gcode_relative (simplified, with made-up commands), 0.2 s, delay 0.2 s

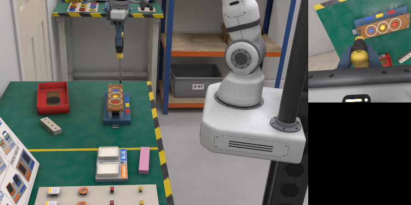R 502 -110 234, 0 0 -100, -10 100 0, 31. Base. Camera 135 1241 691, 15 -88 -45, -98 -19 4

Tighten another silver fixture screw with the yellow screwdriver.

G91 G1 X-0.8 Y1.2 Z-0.5 A-0.4 B0.2 C24.4 S0.5
